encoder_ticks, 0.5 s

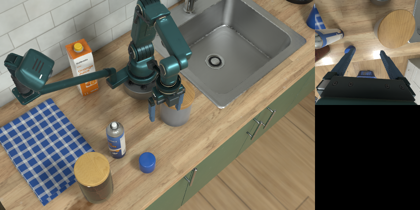R joints 13 6 97 0 78 0, 224 -91 176, -1 1 -100, 23 97 1, 80. Camera 618 -507 1133, -38 37 -85, 65 76 3
2194,2117,3148,2052,2933,2050,80

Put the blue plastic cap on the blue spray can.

2362,2390,2986,2043,2816,2039,80
